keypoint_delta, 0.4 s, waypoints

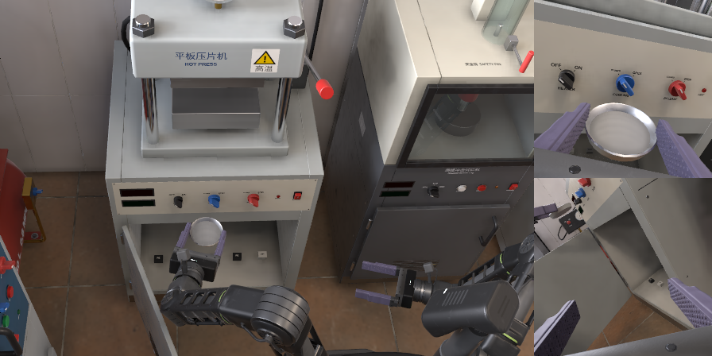R 418 1701 888, -95 15 26, 30 31 90, 110. L -33 1499 898, 19 29 94, 98 0 -20, 81. Camera 2164, 7 81 58, 100 -8 0

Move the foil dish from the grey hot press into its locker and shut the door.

R500517500500499499500499499 L500516500496501502505501500
